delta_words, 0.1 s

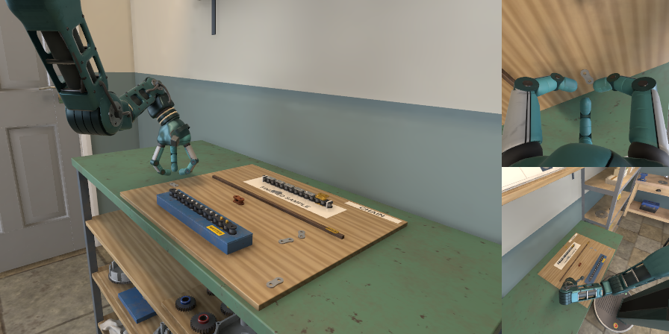R -212 322 948, 0 100 0, -96 0 27, 28, tips 0 -23 136, 19 11 136, -20 11 137. Base. Camera 368, 1 30 96, 100 -3 0

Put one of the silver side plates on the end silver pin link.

R down 6 tipaway 0 open 1t500500500i500500500m499500499 B500500500
